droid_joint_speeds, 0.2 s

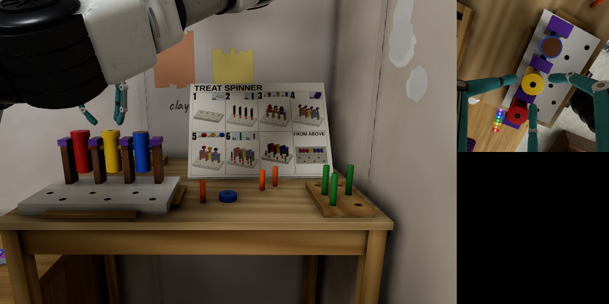R joints 125 40 -101 113 -66 90 71, 414 -84 188, 1 -1 -100, -100 0 -1, 57, tips 0 -35 199, 31 17 200, -30 17 199. Torso joints 280. Camera -298 -439 287, 97 9 -24, 9 -100 -1

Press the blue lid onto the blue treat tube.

[0.08, 0.25, 0.01, 0.05, 0.05, 0.14, 0.02, 0.67, 0.000, 0.000, 0.000, 0.000, 0.000, 0.000, 0.000, 0.000, 0.000, 0.000]
